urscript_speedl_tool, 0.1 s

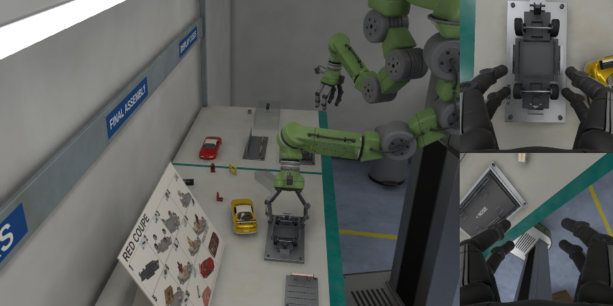R 409 715 1932, -10 100 0, 70 7 71, 72, tips 18 -44 147, 18 44 146, -18 44 146, -18 -44 146. L 172 833 1240, -7 89 -46, -99 0 14, 81, tips 18 49 146, 18 -49 147, -18 -49 147, -18 49 147. Base. Camera 875, 0 44 90, 100 0 0

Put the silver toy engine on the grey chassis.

speedl(in_tool([0.000, 0.000, 0.000, 0.00, 0.00, 0.00]), a=5) # right
rq_move(125) # right
set_thumb([0.000, 0.040, 0.000]) # right
set_index([0.000, -0.047, 0.000]) # right
set_middle([0.000, -0.047, 0.000]) # right
set_ring([0.000, 0.047, 0.000]) # right
speedl(in_tool([0.051, 0.013, -0.116, -0.04, -0.03, 0.03]), a=5) # left
rq_move(105) # left
set_thumb([0.000, -0.046, 0.000]) # left
set_index([0.000, 0.047, 0.000]) # left
set_middle([0.000, 0.040, 0.000]) # left
set_ring([0.000, -0.041, 0.000]) # left
set_base([0.000, 0.000, 0.00])
